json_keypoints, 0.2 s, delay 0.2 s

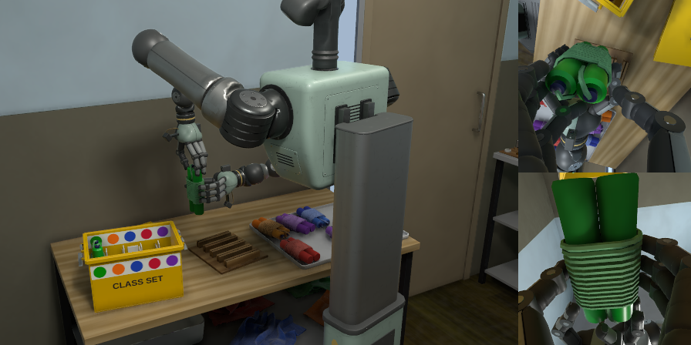R 532 71 288, 8 100 -1, -100 8 1, 67, tips 0 -44 145, 23 41 146, 0 41 147, -23 41 146. L 564 71 362, -5 -1 -100, 100 8 -5, 67, tips 0 18 145, 23 -64 147, 0 -67 146, -23 -27 147. Base. Camera -862 1020 963, 71 -62 -35, -66 -75 -1
{"right": {"points": [522.5, -48.4, 288.8, 576.0, 67.6, 287.3, 488.9, 74.8, 288.2], "thumb": [0.0, -43.9, 144.8], "index": [23.0, 41.1, 146.4], "middle": [0.0, 41.2, 146.6], "ring": [-23.0, 41.3, 146.5]}, "left": {"points": [569.8, 72.0, 481.8, 607.3, 74.4, 359.8, 520.6, 67.9, 364.1], "thumb": [0.0, 17.8, 145.3], "index": [23.0, -64.0, 146.8], "middle": [0.0, -66.9, 146.3], "ring": [-23.0, -26.5, 146.8]}, "base": [0.0, 0.0, 0.000]}

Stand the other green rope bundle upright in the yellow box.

{"right": {"points": [522.1, -48.6, 288.3, 568.2, 68.0, 287.8, 495.8, 74.0, 288.1], "thumb": [0.0, -12.5, 138.0], "index": [23.0, 22.4, 143.5], "middle": [0.0, 22.5, 144.4], "ring": [-23.0, 21.6, 143.4]}, "left": {"points": [572.6, 72.2, 479.5, 603.1, 74.5, 357.8, 530.4, 68.3, 361.4], "thumb": [0.0, 17.9, 145.2], "index": [23.0, -62.9, 146.6], "middle": [0.0, -61.5, 147.8], "ring": [-23.0, -26.3, 146.7]}, "base": [-0.1, -0.1, 0.000]}
